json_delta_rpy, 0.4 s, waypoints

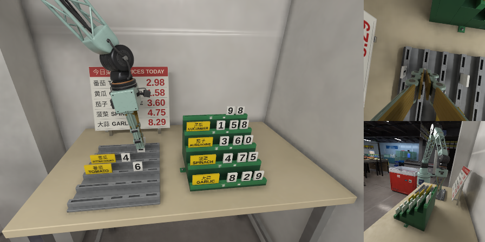R 689 439 60, 14 0 -99, 0 -100 0, 5. Base. Camera 783 -219 456, 11 90 -41, 99 -12 1

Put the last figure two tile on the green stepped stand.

{"arm": {"position": {"x": 18.7, "y": 9.7, "z": 72.2}, "rotation": {"roll": 0.0, "pitch": 0.1, "yaw": 0.0}, "grip": 0.00}, "base": {"forward": 0.1, "left": 0.0, "turn_left": 0.0}}
